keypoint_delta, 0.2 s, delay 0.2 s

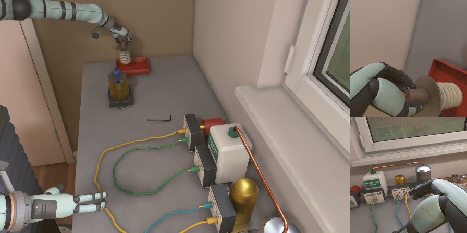R -189 505 370, 21 62 76, 97 -2 -25, 81, tips 13 -10 103, 18 89 104, 3 90 105. L -237 596 1280, -1 89 45, -100 0 -2, 20, tips 13 -23 104, 19 -55 105, 5 -55 105. Base. Camera 751, 1 63 78, 100 -1 0

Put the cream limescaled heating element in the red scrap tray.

R500500500 L505519504507502495477504494t501486496i499505499m500506498 B500500500
